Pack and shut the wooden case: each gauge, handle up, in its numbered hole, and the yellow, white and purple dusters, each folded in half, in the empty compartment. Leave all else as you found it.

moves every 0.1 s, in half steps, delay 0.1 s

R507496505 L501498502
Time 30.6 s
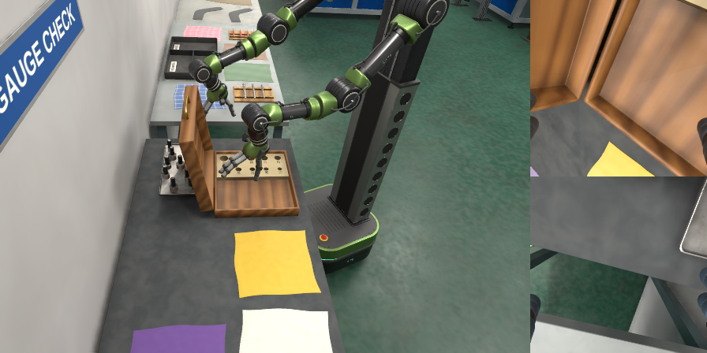C541 R463721596500600500411500455126t500425646i512574647m488574647e517634631 L493719501457588478578548540126t500575645i512426647m488426647e580656545

R507494505500504500500
R504494505500512500500
R503492503500524500500
R500490503500536500500
R498488504500542500500
R498486504500546500500
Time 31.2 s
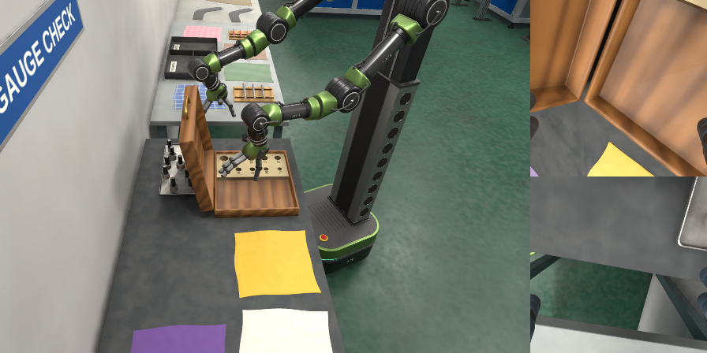C541 R462720596500600501405500469126t500425646i512574647m488574647e516633632 L493719501457588478578548540126t500575645i512426647m488426647e580656545

R500488506500546500500
R501488504500548500500 L504498502
R500488503498548501500
R501486504498546501500
R501486504498546501500
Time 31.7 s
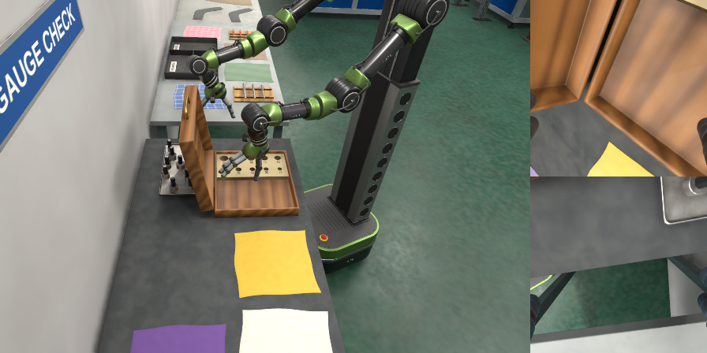C541 R461718596500600501400500503126t500425646i512574647m488574647e518640637 L493719501457588478578548540126t500575645i512426647m488426647e580656545

R502486506500546500500
R501486504499548498500
R498488504500546500500
R497488503498546501500
R497488503498546501500
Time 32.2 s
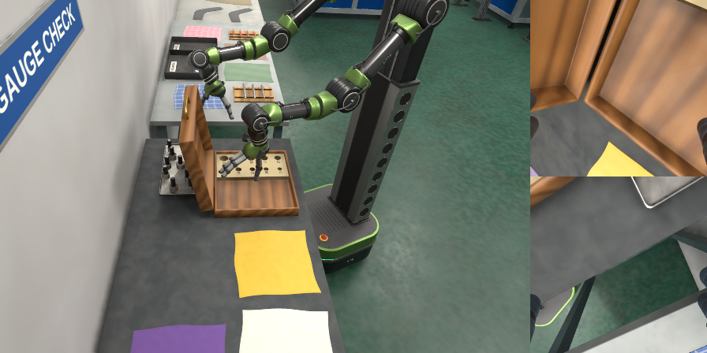C541 R460715597500600501407500537126t500425646i512574647m488574647e522647641 L493719501457588478578548540126t500575645i512426647m488426647e580656545

R497488503498548501500
R498488501500548500500
R498488501500546500500
R498490501500546500500
R496490501498546501500
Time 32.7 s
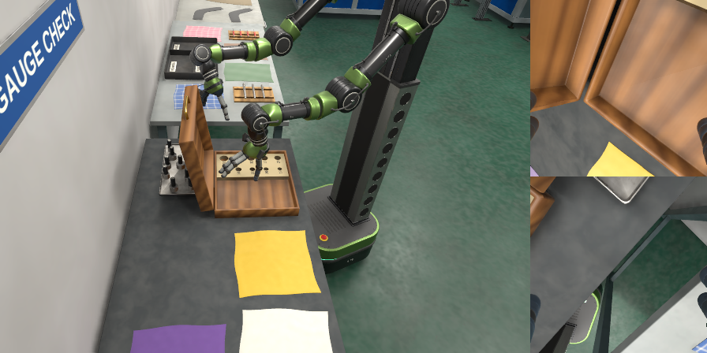C541 R459713597500600501426500567126t500425646i512574647m488574647e526653645 L493719501457588478578548540126t500575645i512426647m488426647e580656545

R494490502498546501500
R489490502497546500500
R482490500496546498500
R476492497496546498500
R470494497495546497500
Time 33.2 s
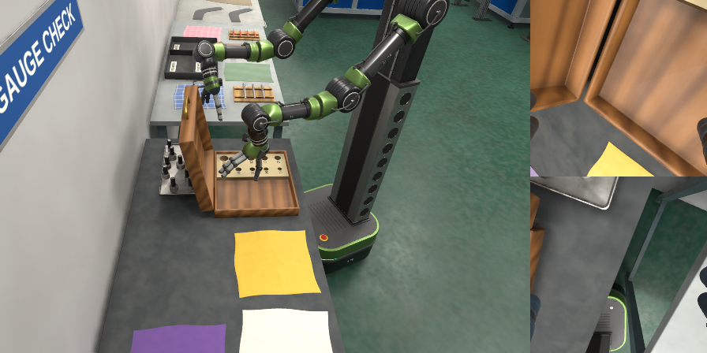C541 R456712597500600499453501588126t500425646i512574647m488574647e528656648 L493719501457588478578548540126t500575645i512426647m488426647e580656545

R468494496493546498500
R466494498493546498500
R466494498493548498500
R468494496493548498500
R466494495494546500500
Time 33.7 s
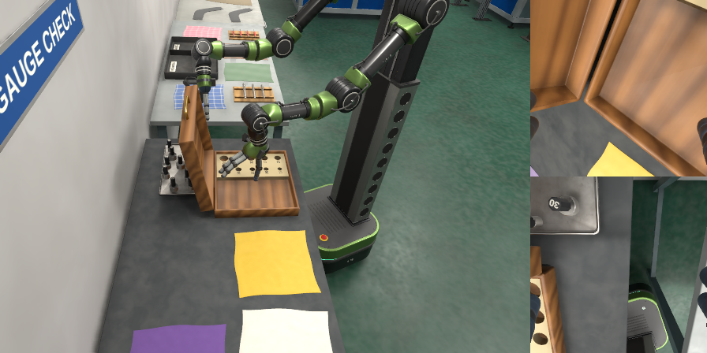C541 R449711596502600494486506599126t500425646i512574647m488574647e526655649 L493719501457588478578548540126t500575645i512426647m488426647e580656545

R466494495496546498500
R466494495496546498500
R466494495493546498500
R468494496493546498500
R466494498493546498500
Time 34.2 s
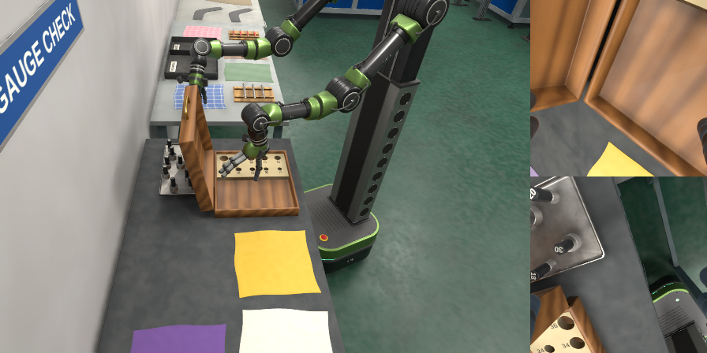C541 R441710595501599490521510597126t500425646i512574647m488574647e525654649 L493719501457588478578548540126t500575645i512426647m488426647e580656545

R468492496494546500500
R466492495494546500500
R466494495494546500500
R466494495493546498500
R468494496495546497500
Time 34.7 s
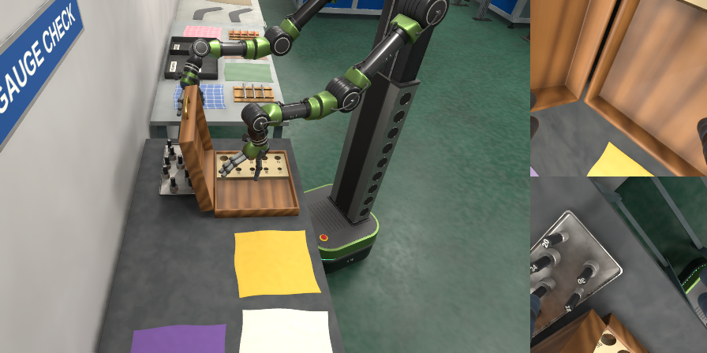C541 R433709594499599485553513584126t500425646i512574647m488574647e524652648 L493719501457588478578548540126t500575645i512426647m488426647e580656545

R468494496496546498500
R469494495494544500500
R472494495494540500500
R478494496494534500500
R483494499497526500500
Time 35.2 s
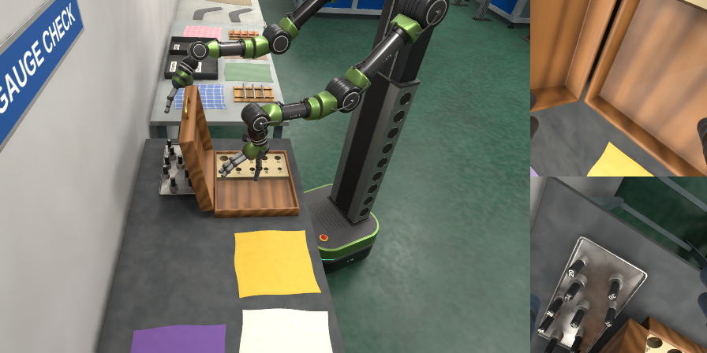C541 R426708592495598482577515562126t500425646i512574647m488574647e522650646 L493719501457588478578548540126t500575645i512426647m488426647e580656545

R490496501500516500500
R496496501500508500500
hold
hold
hold
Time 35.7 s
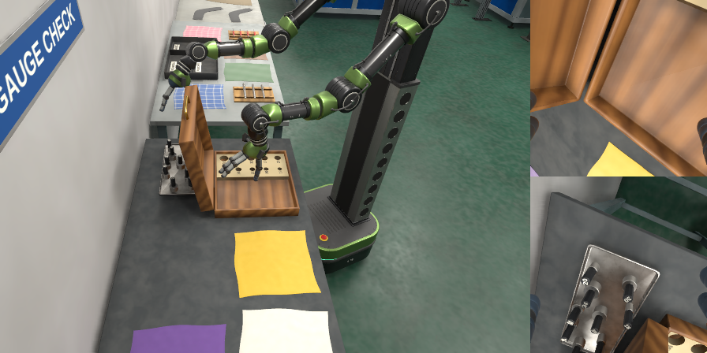C541 R423708592494598482583515554126t500425646i512574647m488574647e522649645 L493719501457588478578548540126t500575645i512426647m488426647e580656545

hold
R504498502
R507496502
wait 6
R504498502
hold
hold
hold
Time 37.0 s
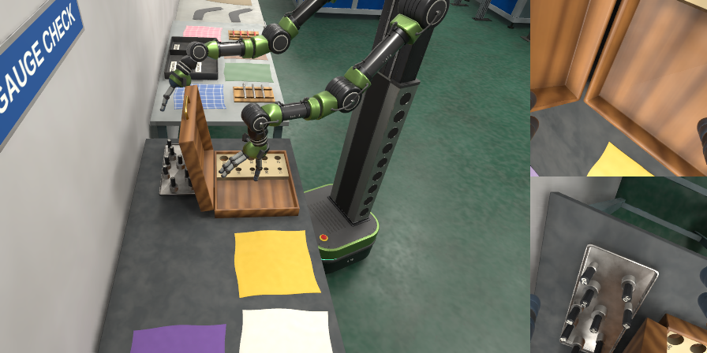C541 R424708592494598482583515554126t500425646i512574647m488574647e522650646 L493719501457588478578548540126t500575645i512426647m488426647e580656545

R503496503 B501501500
R502496506 B501502500
R504498510 B502503500
R505498512 B502504500
R505498514 B503505500
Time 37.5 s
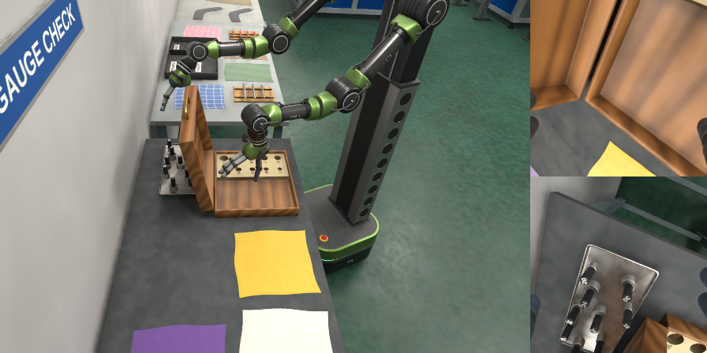C541 R424708592494598482583515554126t500425646i512574647m488574647e523650645 L493719500457588478578548540126t500575645i512426647m488426647e580656544

R505498517 B504506500
R504498520 B505507500
R504498523 B505508500
R505498524 B505509500
R507498529 B506510500
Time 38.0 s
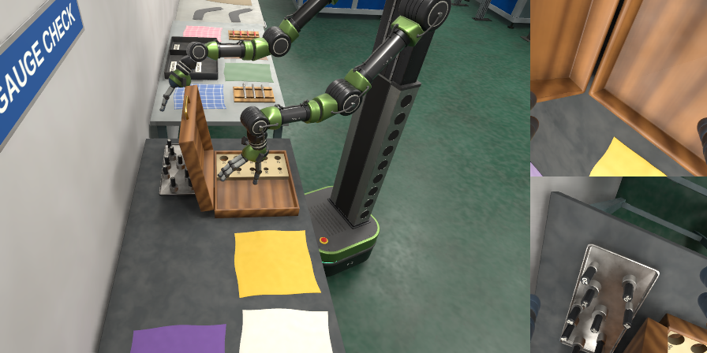C541 R424708592494598482583515554126t500425646i512574647m488574647e523652643 L492719496457588478578548540126t500575645i512426647m488426647e580656540

R506498532 B506510500
R506498532 B507511500
R506498534 B507512500
R505498536 B508513500
R506498537 B508513500
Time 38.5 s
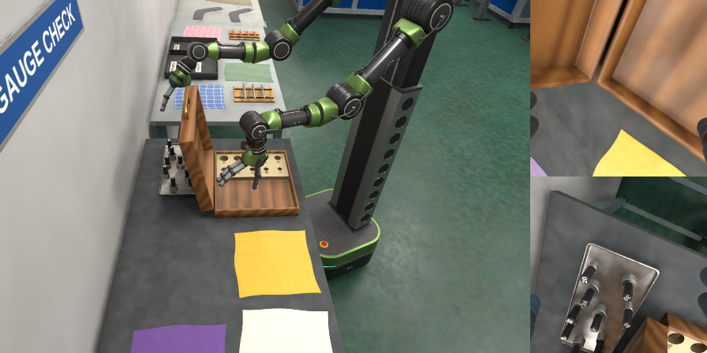C541 R424708592494598482583515554126t500425646i512574647m488574647e525655639 L492719488457588478578548540126t500575645i512426647m488426647e579656532

R507498539 B508513500
R506498540 B508513500
R507498542 B509514500
R506498543 B509515499
R507498542 B509515499
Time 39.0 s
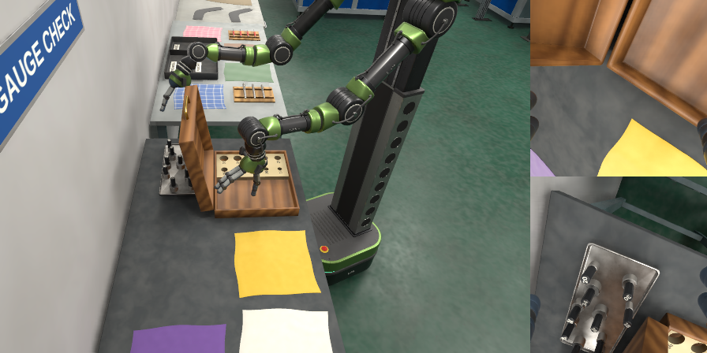C541 R424708592494598482583515554126t500425646i512574647m488574647e526658634 L491719479457588478578548540126t500575645i512426647m488426647e578656523

R506496543 B509514500
R507498544 B509514500
R507498544 B509515500
R506498543 B509515500
R506498540 B508514500
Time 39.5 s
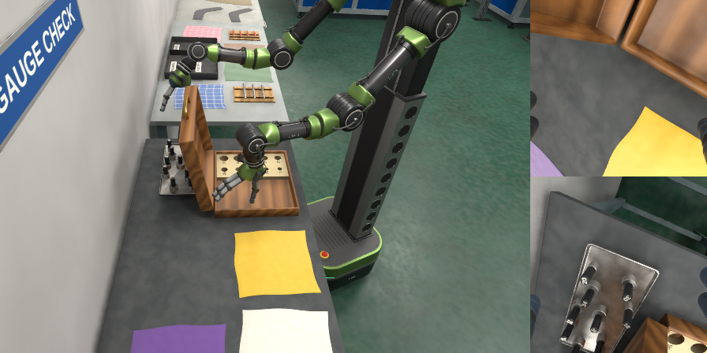C541 R424708592494598482583515554126t500425646i512574647m488574647e527660629 L490719470457588478578548540126t500575645i512426647m488426647e578656514

R507498539 L503498500 B508513500
R507498542 B508513500
R506498540 B508513500
R505498539 B508513500
R505498536 B508512500
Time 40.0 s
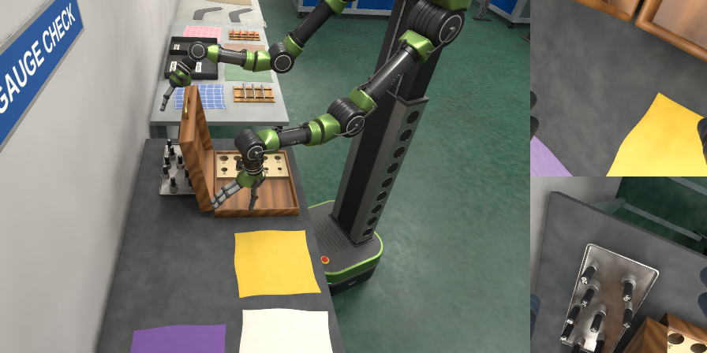C541 R424708592494598482583515554126t500425646i512574647m488574647e528662625 L489719462457588478578548540126t500575645i512426647m488426647e577656506

R505498533 B507511500
R506498532 B506511500
R506498532 B506510500
R508498527 B506509500
R505498524 B505508500
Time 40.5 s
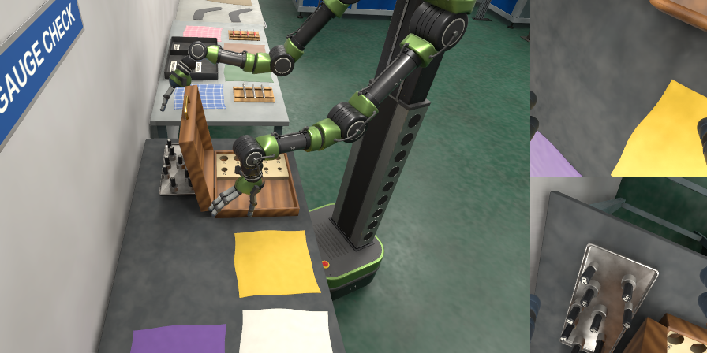C541 R424708592494598482583515554126t500425646i512574647m488574647e528663621 L489719455457588478578548540126t500575645i512426647m488426647e576656499

R503498521 B504507500
R503498519 B504506500
R505498517 B503505500
R505498514 B502505500
R502498511 B502504500
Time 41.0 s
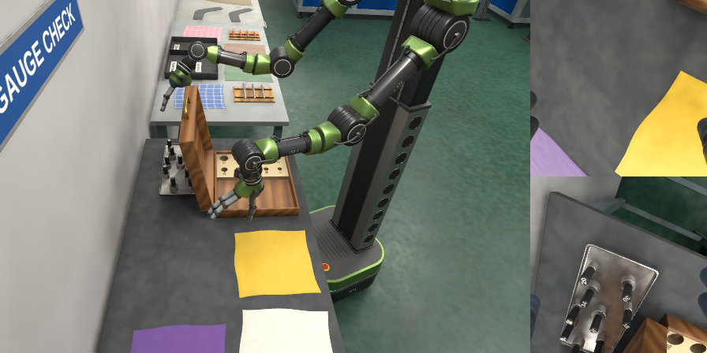C541 R424708592494598482583515554126t500425646i512574647m488574647e529664619 L488719451457588478578548540126t500575645i512426647m488426647e576656496

R504496507
hold
B501500500
R504498505 B502501500
R505498506 B503502500
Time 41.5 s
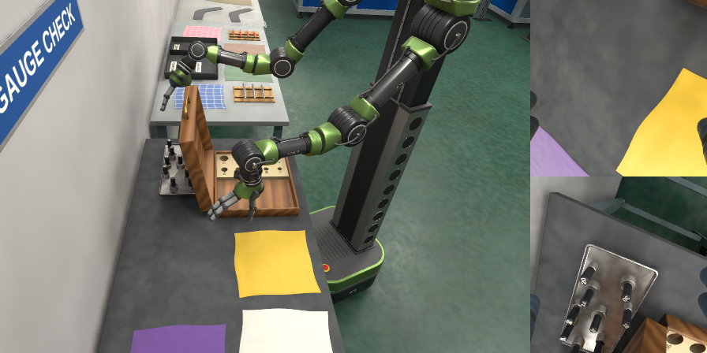C541 R424708592494598482583515554126t500425646i512574647m488574647e528664618 L488719451457588478578548540126t500575645i512426647m488426647e576656495

R507498508 B504503500
R511498509 B505503500
R513498512 B507504500
R516498518 B508505500
R516498521 B509505499
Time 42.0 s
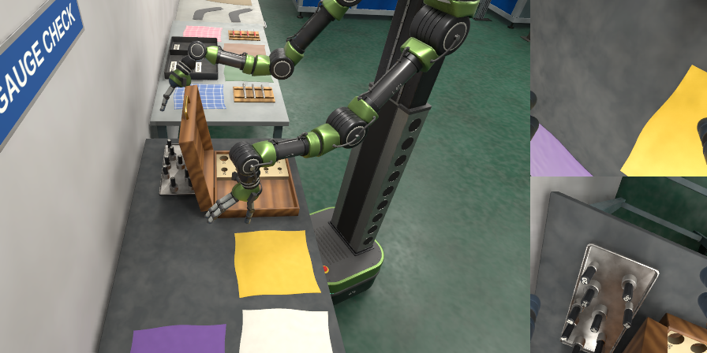C541 R424707592494598482583515554126t500425646i512574647m488574647e528664617 L487719448457588478578548540126t500575645i512426647m488426647e574656492

R518498524 B510506500
R519498528 B511506500
R522498528 B512507500
R522500528 B513507500
R524498530 B513508500
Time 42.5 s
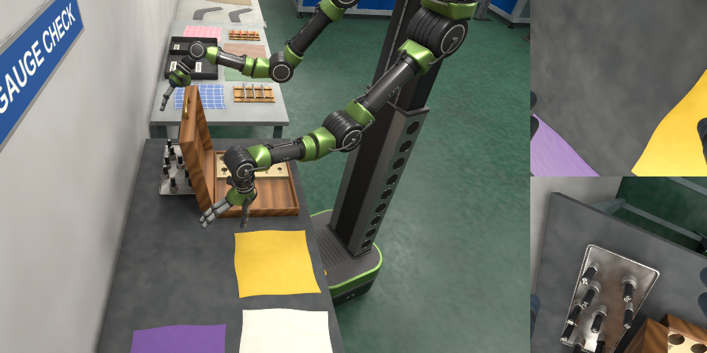C541 R424708592494598482583515554126t500425646i512574647m488574647e528667613 L482719442457588478578548540126t500575645i512426647m488426647e570656486

R523498533 B514508500
R525498534 B514509500
R525498534 B514509500
R526498536 B514508499
R528498534 B515508499
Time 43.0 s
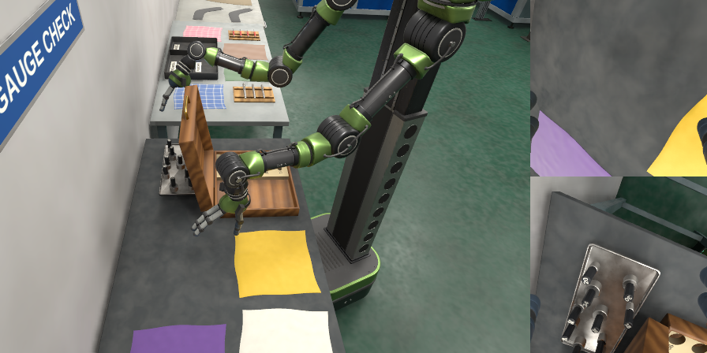C541 R424708592494598482583515554126t500425646i512574647m488574647e528669608 L477719434457588479578548540126t500575645i512426647m488426647e565656478

R526498536 B514508500
R525498534 B514508500
R525498531 B513508500
R524498530 B513508500
R522498528 B512507500
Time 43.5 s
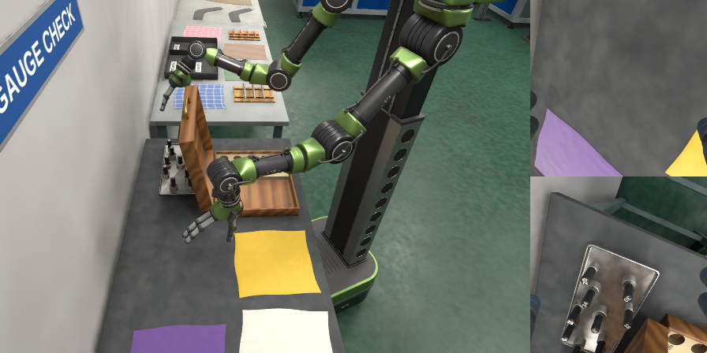C541 R424708592494598482583515554126t500425646i512574647m488574647e527671603 L473719427457588479578548539126t500575645i512426647m488426647e560656471

R522498528 B512507500
R519498528 B510506500
R518498524 B509505500
R516498521 B508505500
R514498519 B507504500
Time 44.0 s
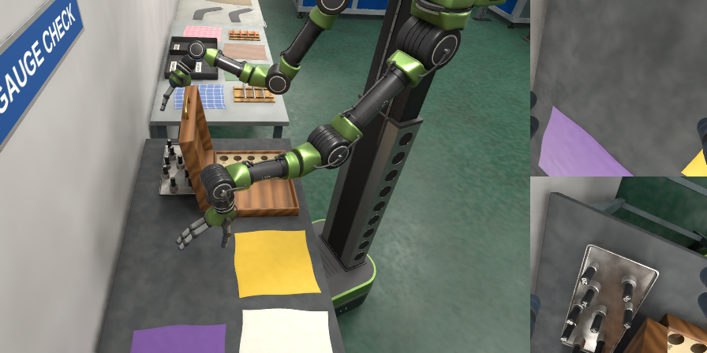C541 R424708592494598482583515554126t500425646i512574647m488574647e526673599 L469719422457588479578548539126t500575645i512426647m488426647e557656466

R512498514 B506503500
R511498512 B505503500
hold
R507498505 B501501500
hold
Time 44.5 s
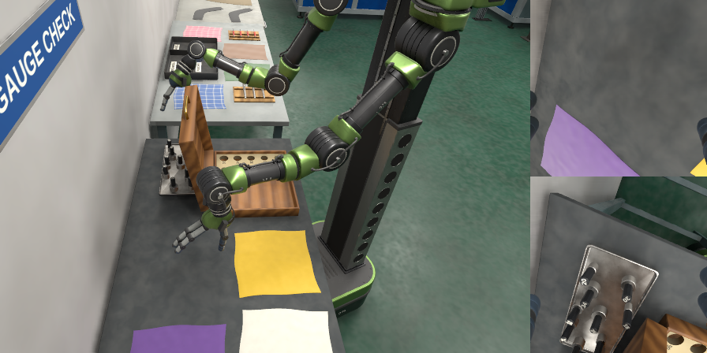C541 R424708592494598482583515554126t500425646i512574647m488574647e526673598 L468719420457588479579548540126t500575645i512426647m488426647e556656464

hold
hold
hold
hold
R497504487503494500500t500507500i500493500m500493500
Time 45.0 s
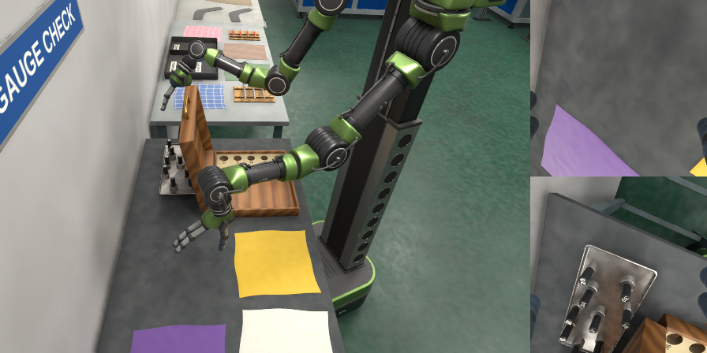C541 R424708593494598482583515554126t500425646i512574647m488574647e526673598 L468719420457588478578548539126t500575645i512426647m488426647e556656464

R490510474507488499500t500512500i500488500m500488500
R482518455511478498500t500511500i500489500m500489500
R474522440514470498500t500511499i500490499m500490499
R469526431517466498500t500511500i500489500m500489500
R466530428520464498500t500511500i500489500m500489500
